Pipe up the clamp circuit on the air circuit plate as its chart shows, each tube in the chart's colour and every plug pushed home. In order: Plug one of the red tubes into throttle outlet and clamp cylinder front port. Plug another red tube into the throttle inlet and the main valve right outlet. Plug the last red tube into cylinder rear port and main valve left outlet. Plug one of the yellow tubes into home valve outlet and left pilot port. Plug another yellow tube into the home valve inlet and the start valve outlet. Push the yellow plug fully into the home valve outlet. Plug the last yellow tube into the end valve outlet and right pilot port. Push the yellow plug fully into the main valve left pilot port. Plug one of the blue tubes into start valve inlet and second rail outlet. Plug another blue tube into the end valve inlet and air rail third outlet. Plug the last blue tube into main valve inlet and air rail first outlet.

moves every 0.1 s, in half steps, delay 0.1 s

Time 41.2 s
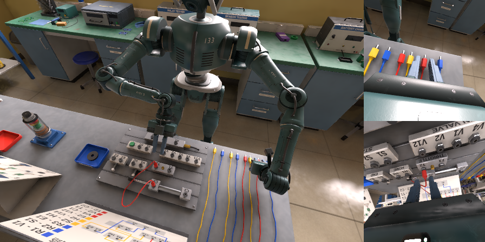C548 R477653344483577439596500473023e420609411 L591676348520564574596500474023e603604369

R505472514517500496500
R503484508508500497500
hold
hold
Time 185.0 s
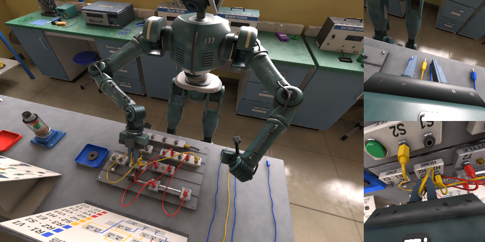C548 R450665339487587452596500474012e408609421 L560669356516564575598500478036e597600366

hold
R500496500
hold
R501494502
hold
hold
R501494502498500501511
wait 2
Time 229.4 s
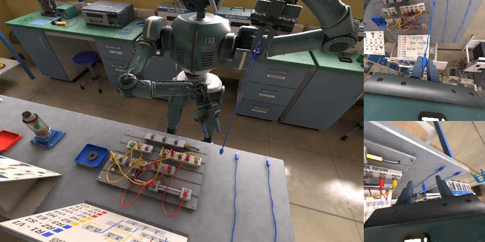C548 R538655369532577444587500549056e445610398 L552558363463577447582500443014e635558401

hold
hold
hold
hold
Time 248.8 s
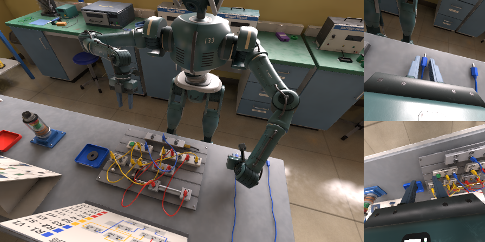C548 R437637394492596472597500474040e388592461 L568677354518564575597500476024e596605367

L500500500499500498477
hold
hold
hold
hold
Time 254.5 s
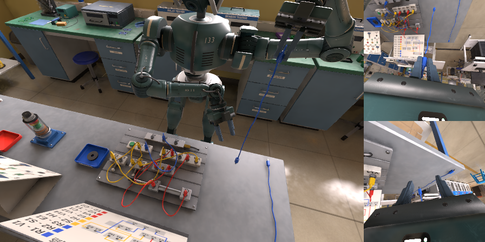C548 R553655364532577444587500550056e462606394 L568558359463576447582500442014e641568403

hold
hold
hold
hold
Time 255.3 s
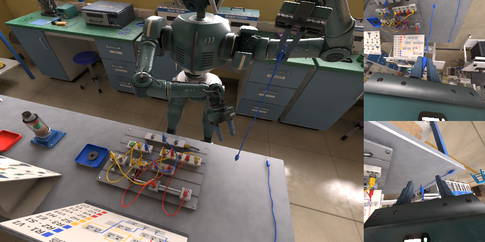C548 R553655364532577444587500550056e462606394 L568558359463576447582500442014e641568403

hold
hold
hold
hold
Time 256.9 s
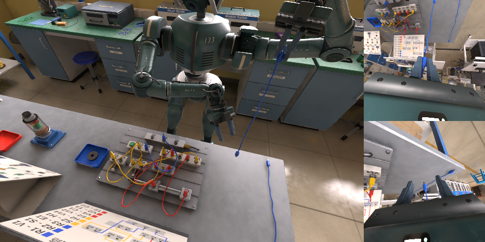C548 R553655364532577444587500550056e462606394 L568558359463576447582500442014e641568403

hold
hold
hold
hold
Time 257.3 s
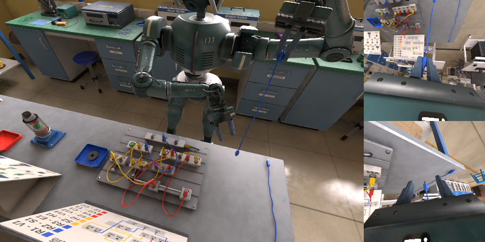C548 R553655364532577444587500550056e462606394 L568558359463576447582500442014e641568403

hold
hold
hold
hold
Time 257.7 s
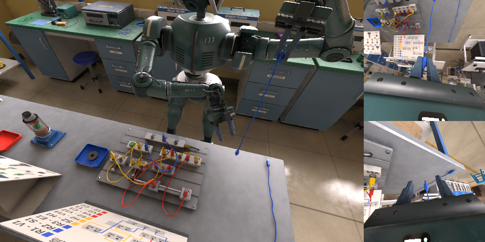C548 R553655364532577444587500550056e462606394 L568558359463576447582500442014e641568403

hold
hold
hold
hold
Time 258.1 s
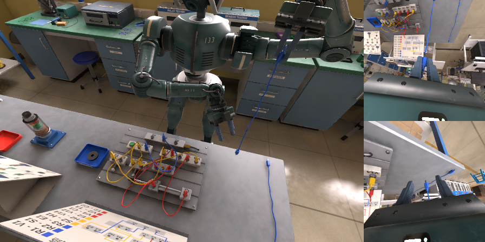C548 R553655364532577444587500550056e462606394 L568558359463576447582500442014e641568403

hold
hold
hold
hold
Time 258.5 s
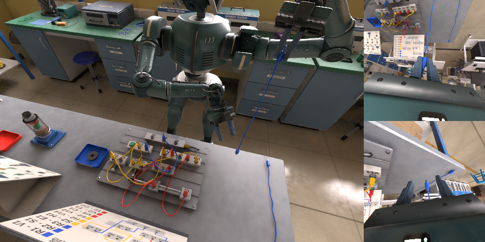C548 R553655364532577444587500550056e462606394 L568558359463576447582500442014e641568403

hold
hold
hold
hold
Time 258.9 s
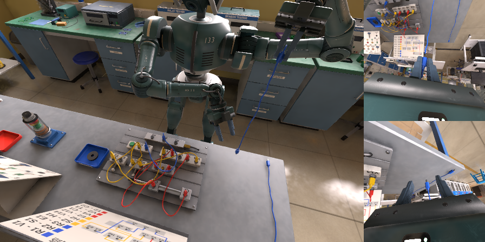C548 R553655364532577444587500550056e462606394 L568558359463576447582500442014e641568403

hold
R506502488499500498478
R513506476
R524512461
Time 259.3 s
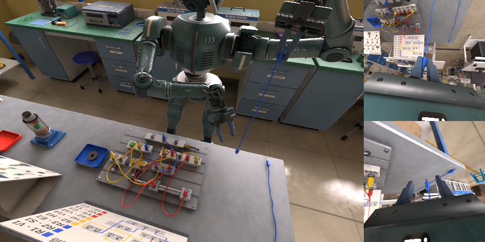C548 R554655362532576444587500550051e462606394 L568558359463576447582500442014e641568403

R530514449500500500483
R529512448499500498500 L500500500
R525508453
R520502466
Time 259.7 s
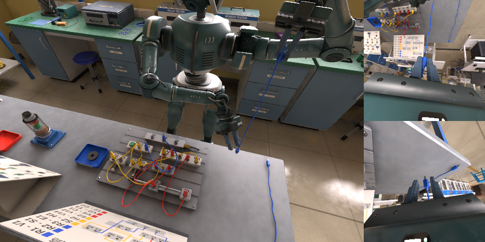C548 R560658352533576444587499550030e468608395 L568558359463576447582500442014e641568403

R513500481e516490498
R503500490e506492498
hold
R500500500
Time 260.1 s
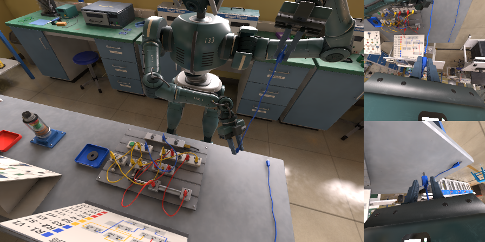C548 R563658348533576444587499550030e472607395 L568558359463576447582500442014e641568403

R501500502500500500470
R500500500
hold
hold
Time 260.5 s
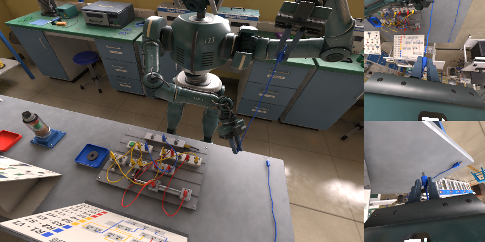C548 R563658348533576444587499550015e472607395 L568558359463576447582500442014e641568403

hold
hold
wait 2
R490490507500502500500
R475478517500506500500 L498502501
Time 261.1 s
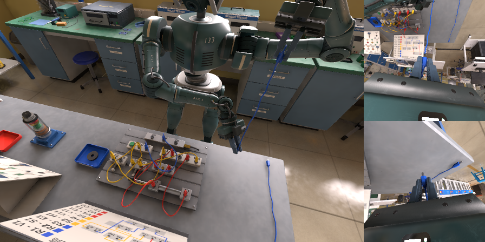C548 R562658348533576444587499549013e472607395 L568558359463576447582500442014e641568403

R458460530500512500500 L491510501
R443448540500516500500 L480520502500498500500
R431444541501518502500e445470495 L463536504500494500500
R422450535501518502500e442468497 L450552506500492500500
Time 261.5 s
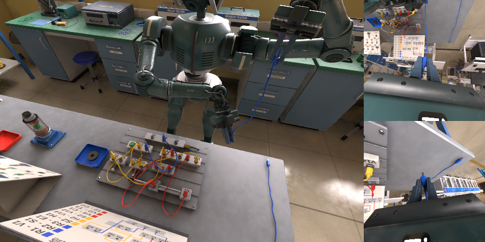C548 R552649356527576441591499541013e464604394 L565561359463576447582500443014e641568403

R412466521500518500500 L444560508500494500500
R401482509500520500500 L440562508500494500500
R394492499501520502500 L440564508500492500500
R389498495501520502500e414496524 L441564510502492499500
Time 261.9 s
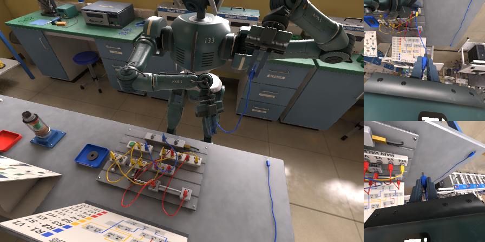C548 R532642360519576437596499528013e449600395 L552575361467576444586500448014e638567399

R388502494501520502500e413492529 L443562509503492500500
R389502492500520500500e417492534 L440562508503494500500e459476463
R389500492500520500500 L440564508504494499500
R388498494501520502500 L440562508506492498500
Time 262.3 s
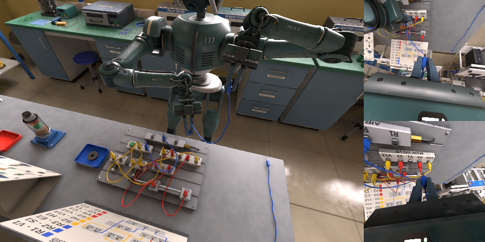C548 R507642358509576436599499513013e430599401 L539590363471577444589500454014e630563391

R389500495501518502500 L440562508506492498500
R391500494500518500500e425490557 L443564509504492499500
R391500494500520500500e434488559 L443562509500492500500
R389500495500520500500e437488564 L441562510497492502500
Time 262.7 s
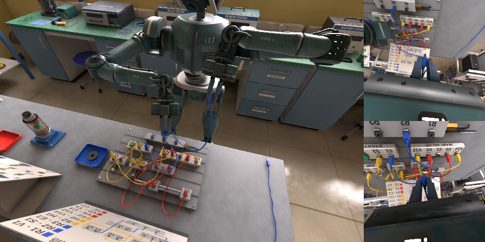C548 R482642357499576435600499498013e413598413 L525604365475580445591500459014e615559380

R389500495500518500500 L440562508494494502500
R391500494501520502500 L441562507494494502500
R391500494501520502500 L440562508495492503500
R395504491500518500500 L441562510497492502500e401518474
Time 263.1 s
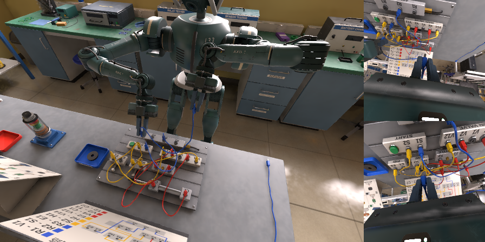C548 R457642356489577437599500483013e400596427 L512618367478577440594500465014e595561370

R415516477500514500500 L441562510500492500500e404522482
R437532463500510500500 L441564507500492500500e408534487
R464548449500506500500 L443562506500494500500e418536492
R486556446 L449554507500494500500
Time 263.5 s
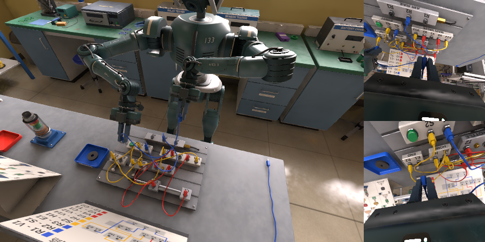C548 R440647350483577438597500474013e396596436 L499633369481576438596500471014e573566365

R496554459 L461542508
R498548477 L475526506500498500500
R500538490 L490512502
R500528497e505506494
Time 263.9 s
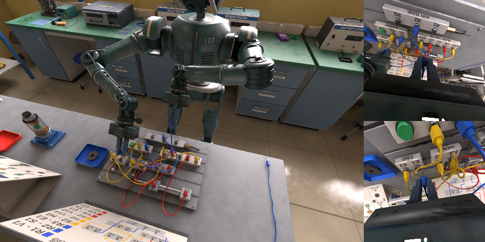C548 R439658342483577438596500474013e399602431 L491641371483576437596499474014e560573365

R498518504
R496510508
R492506513
R490500514
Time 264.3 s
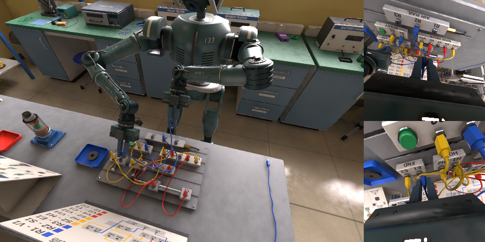C548 R438662343483577438597500474013e399603431 L491641371483576437596499474014e560573365

R492498513
R494496509
R496492501
R497486492
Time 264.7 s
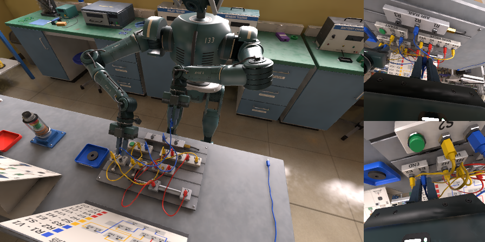C548 R436662346483577438597500474013e398602434 L491641371483576437596499473014e560573365

R498484484
R495486479
R495490482
R496494488
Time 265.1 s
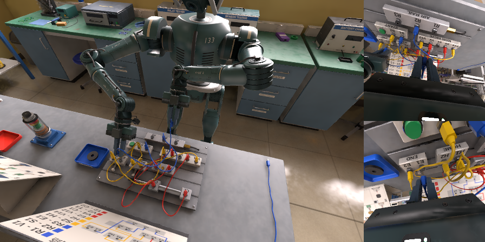C548 R435659342483577438596500474013e398601433 L491641371483576437596499474014e560573365

R498496494
hold
hold
hold
R500504500
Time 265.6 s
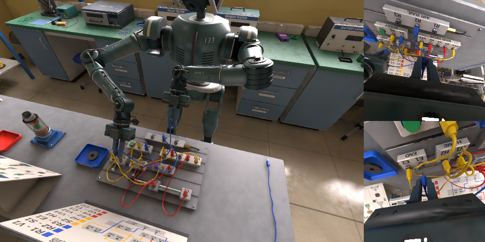C548 R435658341483577438596500474013e398601432 L491641371483576437596499473014e560573365

R500510500498500501500
R500516500
R501516502
R501516502
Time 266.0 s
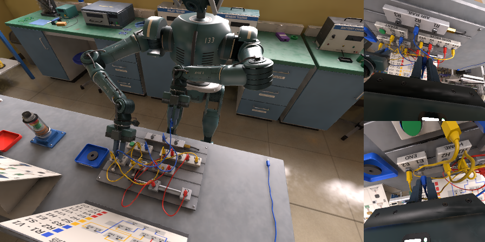C548 R435660341483576437597500474013e399602432 L491641371483576437596499473014e560573365

R500514500
R500510500
R500508500
hold
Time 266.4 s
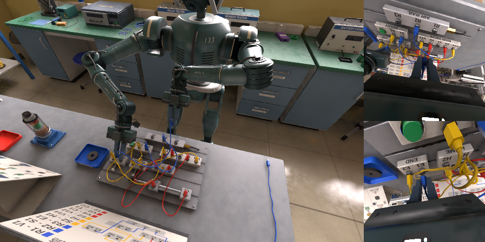C548 R435662341483576437596500474013e399603432 L491641371483576437596499473014e560573365

hold
R500510500
R500514500
R500520500
R501522502500500500500
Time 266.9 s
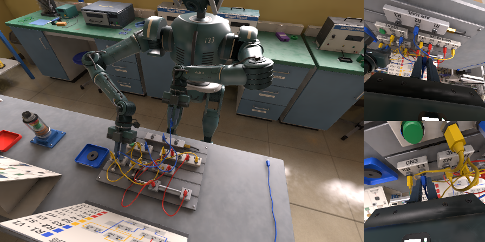C548 R435663341483576437596500474013e399604432 L491641371483576437596499474014e560573365

R501524502
R501526502
R500516500
R500508500
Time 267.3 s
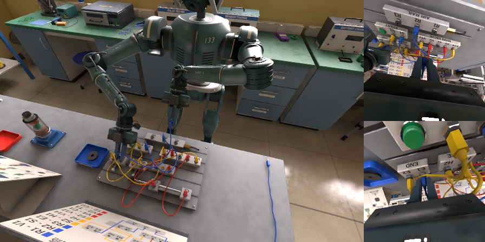C548 R435665341482575436596500474013e399605432 L491641371483576437596499474014e560573365

R500504500
R502498499
Re501490494
hold
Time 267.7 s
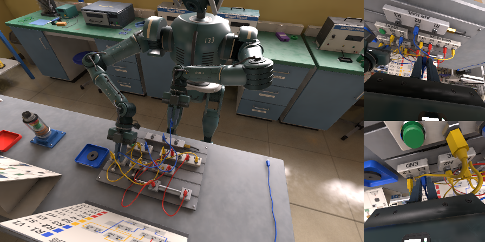C548 R435665341483576437596500474013e399605432 L491641371483576437596499473014e560573365

hold
hold
R500498500499500498510
hold
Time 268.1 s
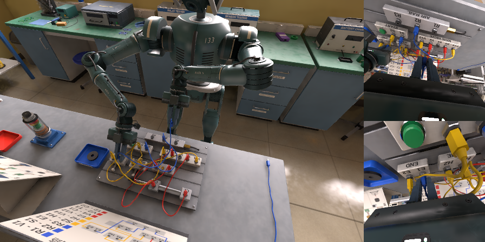C548 R435665341483576437596500474013e399604431 L491641371483576437596499473014e560573365

R500500500500500500500
hold
R500496503
R501490509
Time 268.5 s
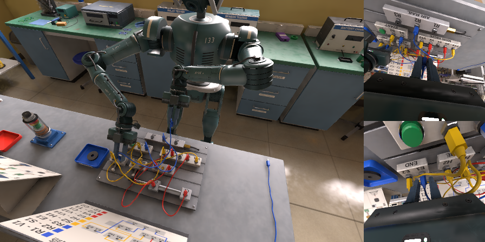C548 R435665341483576437596500474023e399604431 L491641371483576437596499474014e560573365

R504478519
R506466530503500500500
R510454539509500499500
R511444546515500497500
